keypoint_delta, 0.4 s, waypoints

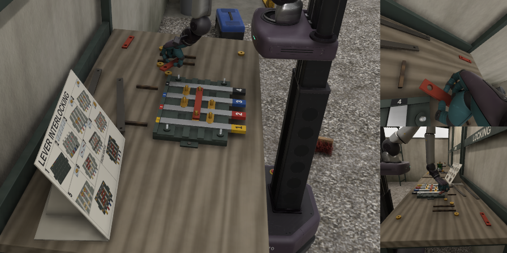R -26 886 1576, -1 100 1, -79 -1 62, 10, tips 17 29 107, 18 64 108, 6 45 63, -10 42 56, -22 42 51. Base. Camera 951, 3 60 80, 100 -5 0

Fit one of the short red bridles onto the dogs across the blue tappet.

R541501374496499513505499485t501505497i501492496m500500500r500500500l501499501 B501499501
